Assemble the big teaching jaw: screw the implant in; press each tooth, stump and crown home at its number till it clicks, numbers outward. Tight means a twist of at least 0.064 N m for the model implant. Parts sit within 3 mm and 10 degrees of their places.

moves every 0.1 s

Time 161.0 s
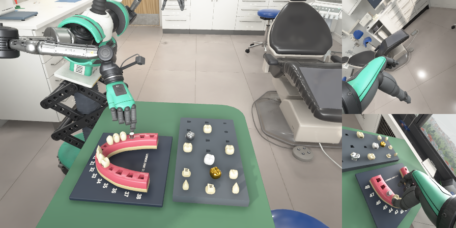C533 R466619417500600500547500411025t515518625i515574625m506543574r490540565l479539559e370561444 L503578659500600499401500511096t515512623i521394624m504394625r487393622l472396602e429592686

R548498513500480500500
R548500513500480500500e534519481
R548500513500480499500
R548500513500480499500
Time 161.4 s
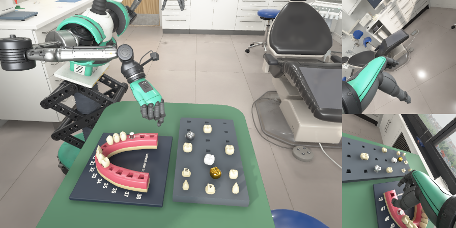C533 R488618423499600500572501430025t515518625i515574625m506543574r490540566l479539560e384568436 L503578659500600499401500511096t515512623i521394624m504394625r487393622l472396602e429592686

R548502513500480499500
R548503514500480499500
R548504514500481499500
R547506513500481500500
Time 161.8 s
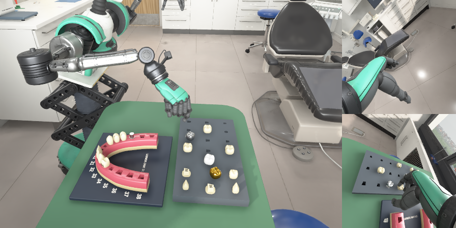C533 R508619429500600500588501453025t515518625i515574625m506543574r490540566l479539560e401577431 L503578659500600499401500511096t515512623i521394624m504394625r487393622l472396602e429592686

R547508513500480500500
R546510513500480499500
R542513511499482499500
R536516509499484499500e532513507
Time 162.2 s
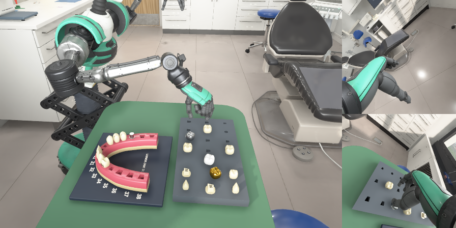C533 R524623433499600501597501476025t515518625i515574625m506543574r490540566l479539560e419586432 L503578659500600499401500511096t515512623i521394624m504394625r487393622l472396602e429592686

R524516506500488499500
R512513503500492499500
R503509501
hold
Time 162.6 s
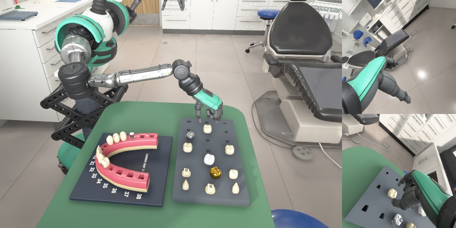C533 R533629436499600500600501491025t515518625i515574625m506543574r490540566l479539560e425589434 L503578659500600499401500511096t515512623i521394624m504394625r487393622l472396602e429592686

R500500499
hold
hold
R500503500
R500507499
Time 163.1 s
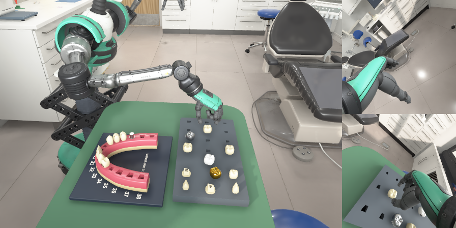C533 R533630435500600500600500491025t515518625i515574625m506543574r490540566l479539560e425589434 L503578659500600499401500511096t515512623i521394624m504394625r487393622l472396602e429592686

R500511499
R500513499
R500512500
R500509500
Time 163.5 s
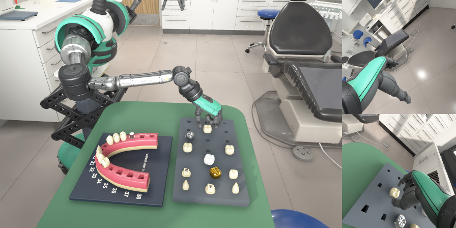C533 R533635435500600500600500491025t515518625i515574625m506543574r490540566l479539560e424590434 L503578659500600499401500511096t515512623i521394624m504394625r487393622l472396602e429592686

R500504500
hold
hold
Rt501504500i500498501
Rt501506500i500496501
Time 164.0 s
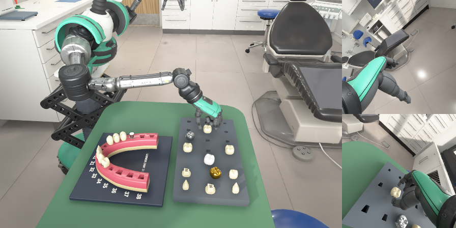C533 R533636435500600500600500491025t515519625i515574625m506543574r490540566l479539560e424590434 L503578659500600499401500511096t515512623i521394624m504394625r487393622l472396602e429592686

Rt500506500i500495500
Rt500505500i500493500
Rt500505500i500493500
Rt500502500i500494500
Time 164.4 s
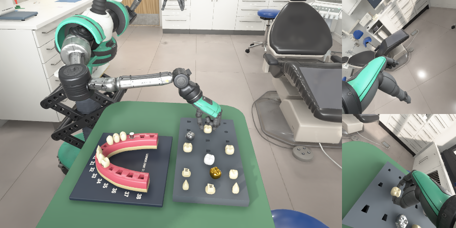C533 R533636435500600500600500491015t515525625i515567626m506543574r490540566l479539560e424590434 L503578659500600499401500511096t515512623i521394624m504394625r487393622l472396602e429592686

Rt500499500i500493500
Rt500505499i500494499
Rt501513497i501489497m500500498r500501498l500500498
Rt501520494i502485494m500500497r500500497
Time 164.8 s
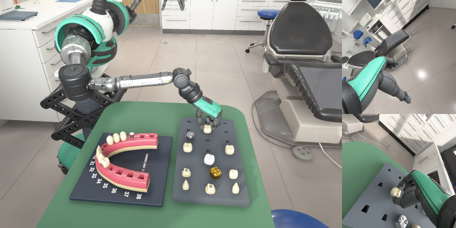C533 R533636435500600500600500491013t515525625i515563626m506544574r490540565l479539559e424590434 L503578659500600499401500511096t515512623i521394624m504394625r487393622l472396602e429592686

Rt502520494i503484494m500500497r500500497l501500497
R500498500t502520494i503482494m500500497r500500497
R500496500m500500497r500500497l501501497
R501489500m500500497r500500497
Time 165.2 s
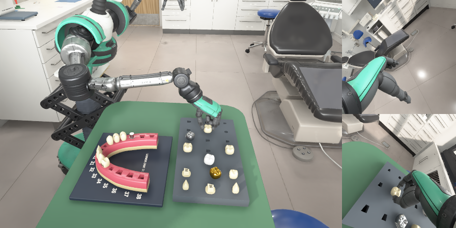C533 R533635435500600500600500491011t515527624i515564626m506544569r490540561l479539556e424590434 L503578659500600499401500511096t515512623i521394624m504394625r487393622l472396602e429592686

R500482500500501500500m500500497r500500497l500500498
R498474500500506500500m500500497r500501497l500500498
R495469499500511500500
R489467497500516500500t501519495m500500497r500501498l500501498
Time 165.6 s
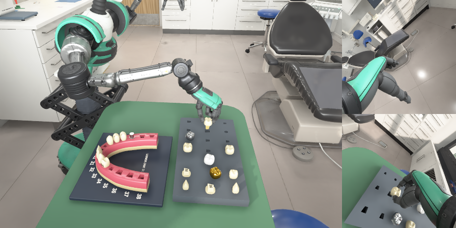C533 R533626435500600500599500483011t515527624i515564626m506544566r490541558l479540553e424588434 L503578659500600499401500511096t515512623i521394624m504394625r487393622l472396602e429592686

R483469495500519500500
R477475494500520500500
R474479492500520500500m500501498r499501499l500501499
R470484491500520500500
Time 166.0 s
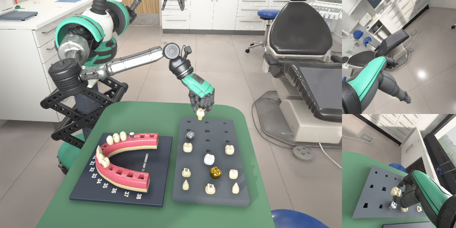C533 R524615433500600500590500457011t515528624i515564626m506544563r490541557l478541552e418584432 L503578659500600499401500511096t515512623i521394624m504394625r487393622l472396602e429592686

R468488491500520500500
R467493491500520501500
R467497490500520501500
R466499490500520501500
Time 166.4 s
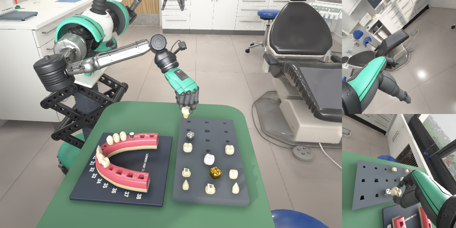C533 R511611429501600500575500433012t515528624i515564626m506545562r490542556l478541551e409580431 L503578659500600499401500511096t515512623i521394624m504394625r487393622l472396602e429592686

R466500490500519501500
R466500490500519501500
R466500490500520501500
R466500490500520501500
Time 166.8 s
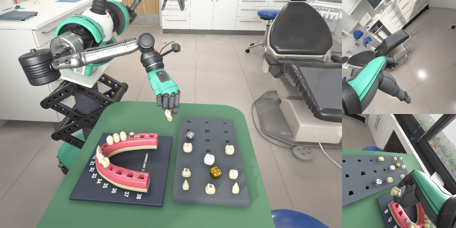C533 R497611425501600500553499415012t515528624i515564626m506545562r490542556l478541551e399575432 L503578659500600499401500511096t515512623i521394624m504394625r487393622l472396602e429592686

R466501490500520501500
R466503490500520501500e481495503
R467505491501520500500
R469509491501519500500
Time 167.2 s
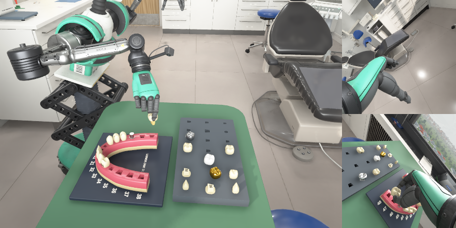C533 R484612421501600500527500404012t515528624i515564626m506545562r490542556l478541551e391572433 L503578659500600499401500511096t515512623i521394624m504394625r487393622l472396602e429592686

R473515492500518501500
R483517495500513501500
R493516498500508501500
R498510500
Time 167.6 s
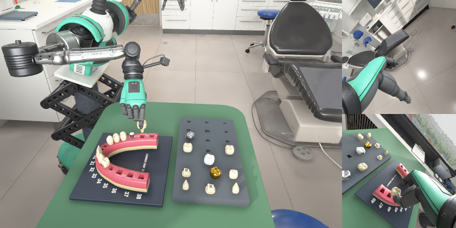C533 R476619418500600500508500400012t515528624i515564626m506545562r490542556l478541551e388570434 L503578659500600499401500511096t515512623i521394624m504394625r487393622l472396602e429592686

R500504500
hold
hold
R499504501
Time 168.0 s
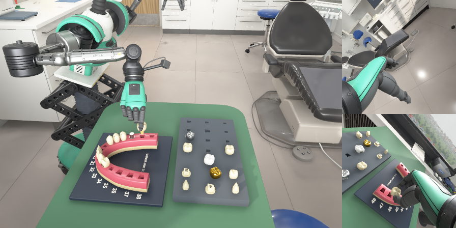C533 R476620418500600500508500400012t515528624i515564626m506545562r490542556l478541551e388571434 L503578659500600499401500511096t515512623i521394624m504394625r487393622l472396602e429592686

R499509501
R499510501
R500508501
R500509500
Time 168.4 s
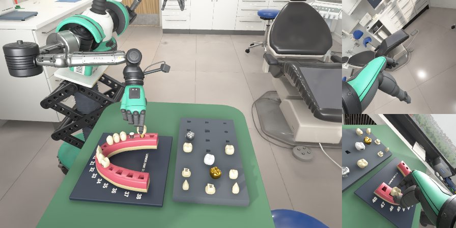C533 R475624419500600500508500400012t515528624i515564626m506545562r490542556l478541551e388570434 L503578659500600499401500511096t515512623i521394624m504394625r487393622l472396602e429592686

R500511500
R500511500
R499510500
R499510500
